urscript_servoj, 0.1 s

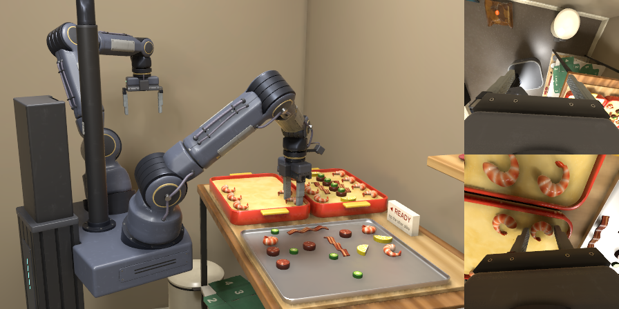R joints 11 45 30 87 -46 65 41, 523 -156 61, 0 0 -100, -7 -100 0, 52. L joints -10 -7 -31 95 -23 84 54, 311 432 265, 0 0 -100, 96 -27 0, 110. Torso joints 517. Base. Camera -488 -1331 601, 54 80 -25, 83 -56 0
servoj([0.1927, 0.7888, 0.5238, 1.5250, -0.7954, 1.1375, 0.7131]) # right
rq_move(135) # right
servoj([-0.1690, -0.1293, -0.5405, 1.6588, -0.3947, 1.4645, 0.9446]) # left
rq_move(0) # left
set_torso([0.517])
set_base([0.000, 0.000, 0.0000])

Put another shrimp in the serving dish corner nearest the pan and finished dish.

rq_move(121) # right
set_base([0.000, 0.000, 0.0002])
